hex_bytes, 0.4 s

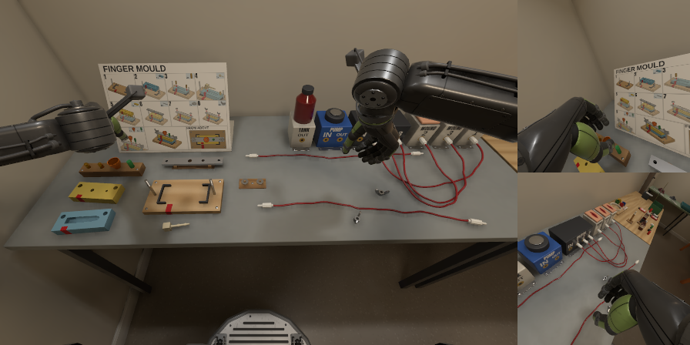R 232 364 377, -24 96 15, 96 21 19, 24, tips 15 27 124, 21 66 126, 4 67 125, -12 67 121, -27 69 109. L -364 354 436, -8 89 46, 75 36 -56, 25, tips 15 -27 124, 21 -66 125, 4 -67 125, -12 -67 121, -27 -69 109. Base. Head 0 50. Camera 574, 0 77 64, 100 0 0

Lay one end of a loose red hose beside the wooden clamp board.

7F87E07F7800800800BFA8008008008008008008008008008008008008008008007E27F57FC800800800BD28008008008008008008008008008008008008008008007FF805802800800
